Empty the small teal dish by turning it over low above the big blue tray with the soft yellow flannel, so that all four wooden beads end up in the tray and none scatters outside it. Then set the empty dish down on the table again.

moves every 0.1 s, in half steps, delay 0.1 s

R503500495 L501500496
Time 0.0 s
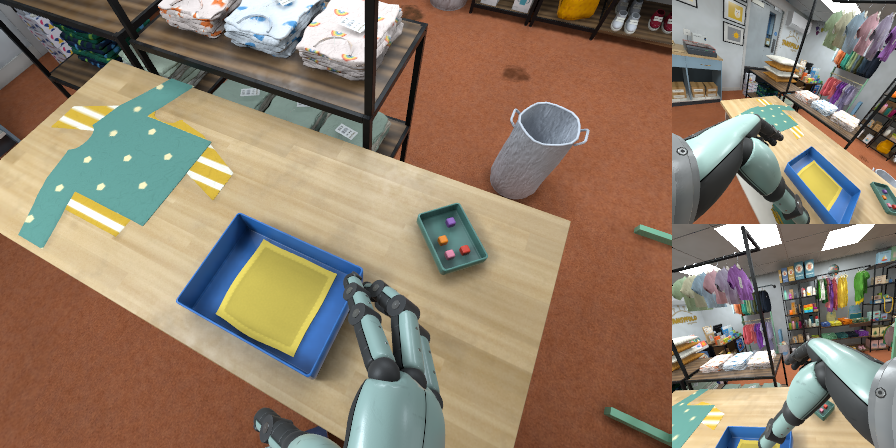C562 R491570260454568557560477576096t515488623i521606624m504606625r487607622e566574169 L406585232562566542559495420096t515512623i521394624m504394625r487393622e313560187

R503502495 L501502496
R503512497e499516537 L501512498e492530500
R505526497e499532537 L503526497e494544501
R505540497e498544535 L503538497e494556501
R505548495e499546531 L503546497e492562502
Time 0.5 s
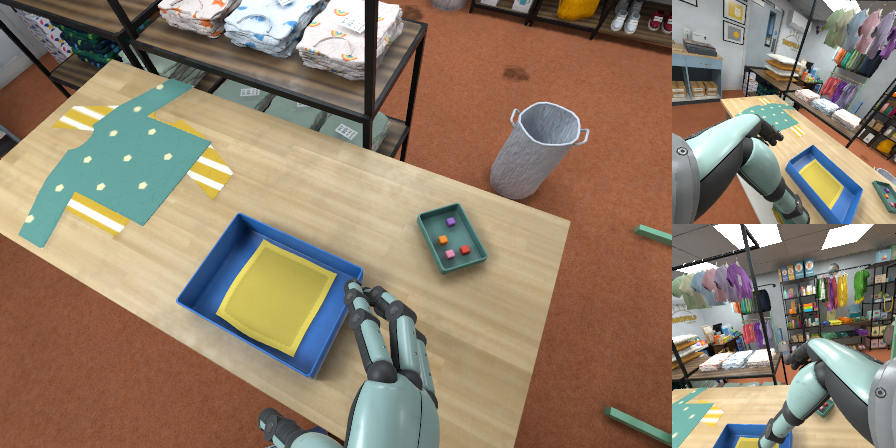C562 R491575260454568557560477576096t515488623i521606624m504606625r487607622e566579169 L407591232562566541559495420096t515512623i521394624m504394625r487393622e313566187

R503550495e499544531 L501548496e492564502
R503544495e500542533 L501544496e492560502
R503538495e498540535 L501536498e492554500
R503536495e499542537 L503536497e494554499
R503538497e499544537 L503538495e494556499
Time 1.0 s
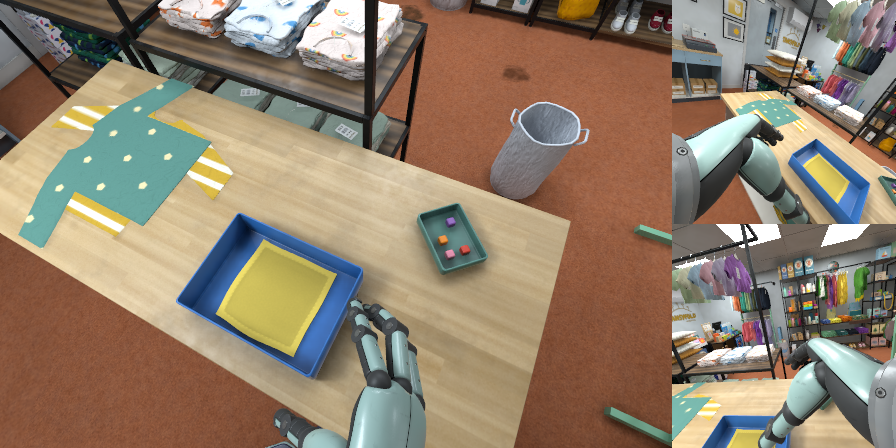C562 R491587260454568557560477576096t515488623i521606624m504606625r487607622e566588168 L406602232562566541559495420096t515512623i521394624m504394625r487393622e312576188

R503542497e500546535 L501542496e492560500
R503542497e500544535 L501540498e492558500
R503538495e500542535 L501538498e494556501
R503538495e500540533 L501536498e494554501
R503536495e500540533 L503536495e494552499
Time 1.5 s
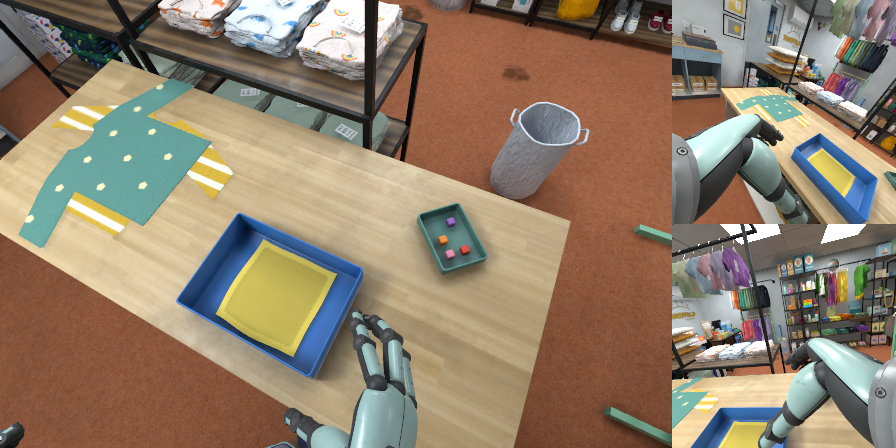C562 R491599260454568557560477576096t515488623i521606624m504606625r487607622e566602168 L406615232562566542559495420096t515512623i521394624m504394625r487393622e312590188

R503532497e499542539 L503530495e493550498
R503522497e498538544 L501520496e493544498
Re499520539 L501506498
hold
hold
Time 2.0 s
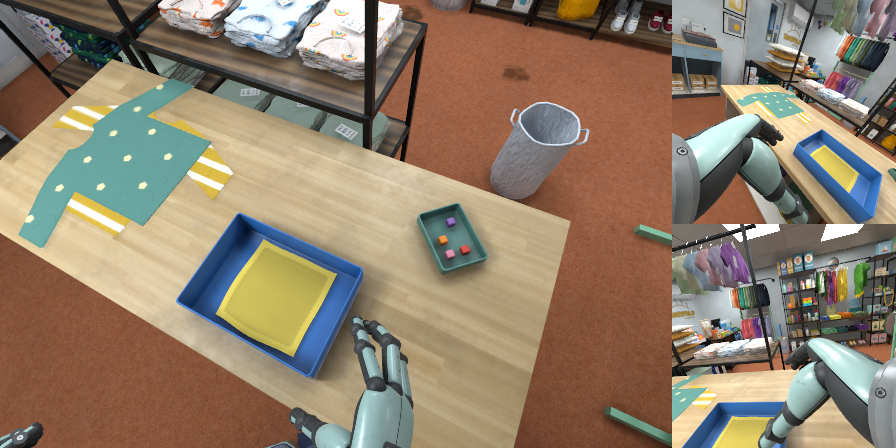C562 R491604260454568557560477576096t515488623i521606624m504606625r487607622e565609170 L407619232562566542559495420096t515512623i521394624m504394625r487393622e312595187

hold
hold
hold
Rr500499500
Ri501500500m501500500r500480501
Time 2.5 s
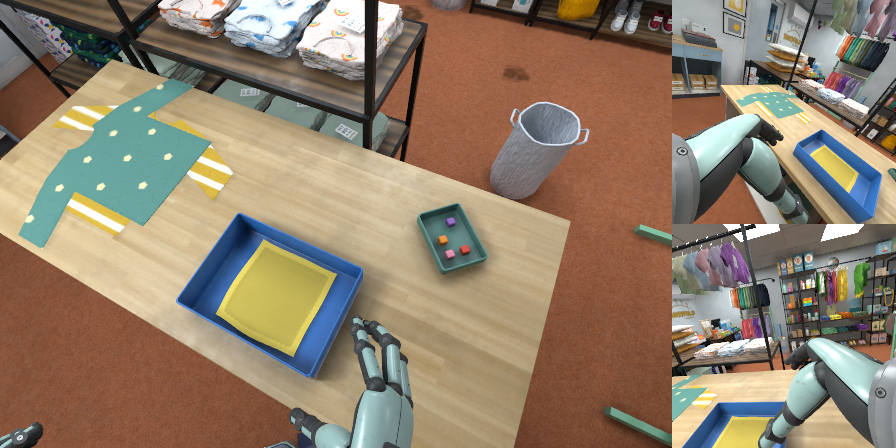C562 R491604260454568557560477576096t515488623i521606624m504606625r487606622e566608170 L407619232562566541559495420096t515512623i521394624m504394625r487393622e312595187

Ri502500500m502500500r501448487
Ri502500500r502439457
Rr502461448
Rr502488463
Rr501498488
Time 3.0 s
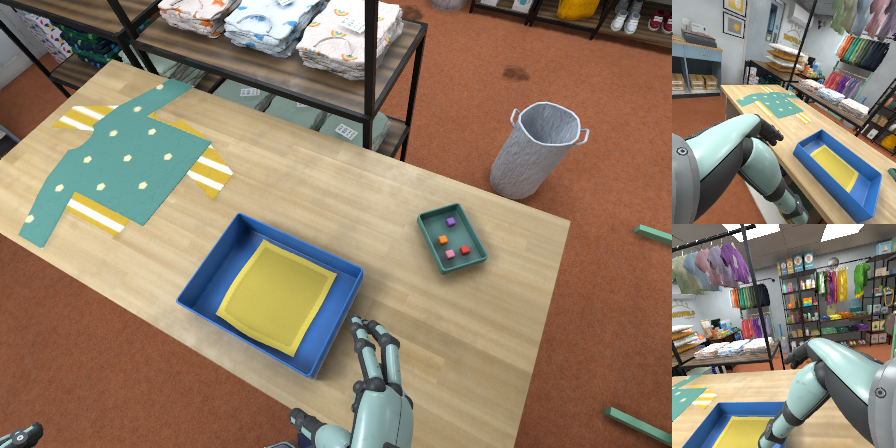C562 R491604260454568557560477576096t515488623i523605624m506606625r490540575e566608170 L407619232562566541559495420096t515512623i521394624m504394625r487393622e312595187

Rr500500495
R505500497t500502500i500495501m500498500
R510502506505498495500t500505501i500492501m500495500
R519506518510494489500t500508501i500490501m500492500
R532516531518490481500t500509501i501490500m500490500
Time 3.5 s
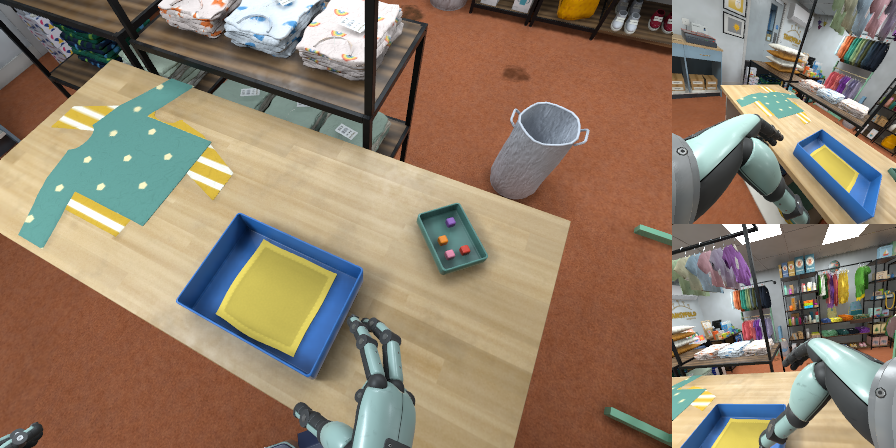C562 R492605261455568558558473577094t515491624i523598625m506603625r490540566e566608169 L406619232562566541559495420096t515512623i521394624m504394625r487393622e312595187

R543522543526486473500t500510500i501490500m500490500
R550528545531482466500t500510500i500490500m500489500
R556532544534478463500t500510500i500490500m500489500
R557536540534476461500t500511500i500490500m501489500
R553536532533474459500t500511500i500489500m501490500
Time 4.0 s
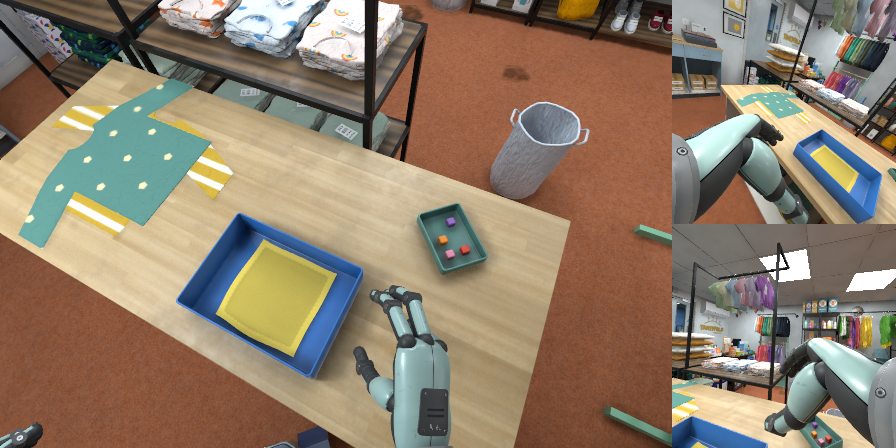C562 R505612274462563568533440573061t515507624i524582626m506585625r490540566e565610156 L406619232562566541559495420096t515512623i521394624m504394625r487393622e312595187

R550538529533472457500t500511500i500489500m500490500
R548538527530470456500t500510500i500489500m500489500
R548542527528468454500t500510500i500494500m500489500
R546544528527468452500t500510500i500494500m500489500
R545546532527468450500t500508500i500496500m500495500
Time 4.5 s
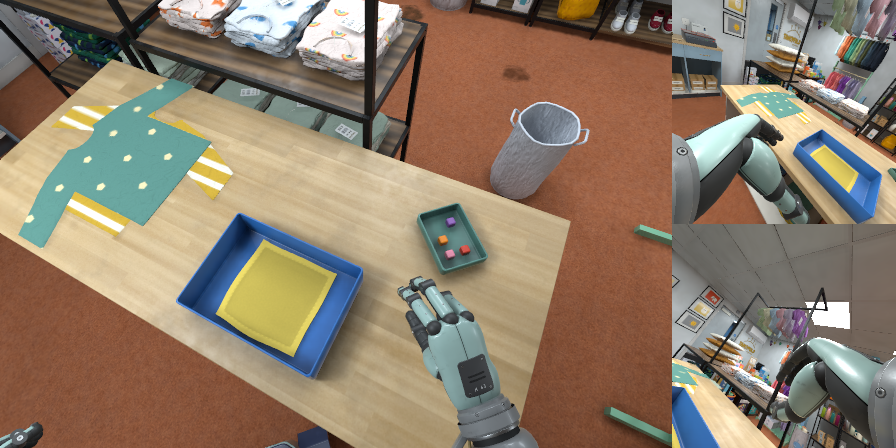C562 R520624284467556576478417552026t515525625i524566626m507566626r490540566e566623155 L407619232562566541559495420096t515512623i521394624m504394625r487393622e312595187

R541546535525468449500t500504500m500497500
R540548538522468447500i500498499m500498499
R540546540520470448500t500507498i499495499m500495499r500500498
R541546542520470446500t500501500i500499500m500499500r501500500
R539548544519470444500i500501500r500500501
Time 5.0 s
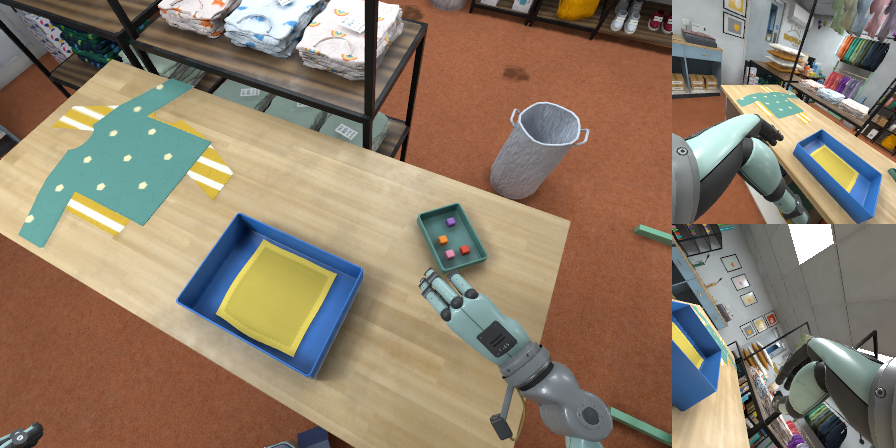C562 R530636294471555579433430524013t515533624i523560625m506561625r490540565e567627167 L407620232562566542559495420096t515512623i521394624m504394625r487393622e312595187

R538550544517470444500r500500501
R537550542513470443500m500501500
R535548541513470443500
R533548541511472444500
R530546540510472446500
